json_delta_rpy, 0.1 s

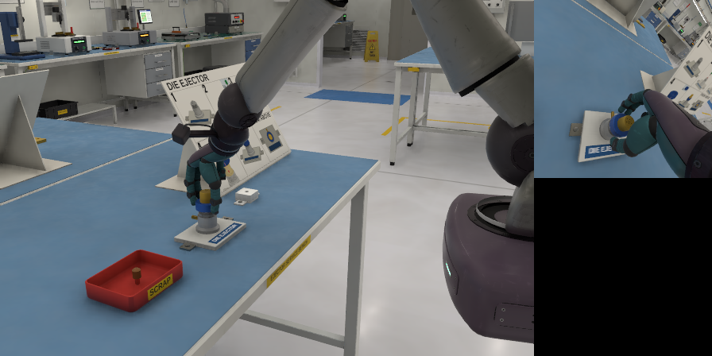R 586 -182 68, -1 -1 -100, 78 -63 -1, 48, tips 15 15 124, 24 79 126, 6 78 125, -10 41 65, -22 39 59. Base. Camera 232 711 444, 24 -92 -32, -97 -25 -1

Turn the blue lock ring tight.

{"arm": {"position": {"x": -0.1, "y": -0.4, "z": -0.4}, "rotation": {"roll": -0.1, "pitch": 0.1, "yaw": 5.9}, "little": {"little_x": 0.6, "little_y": -0.1, "little_z": 1.2}}}
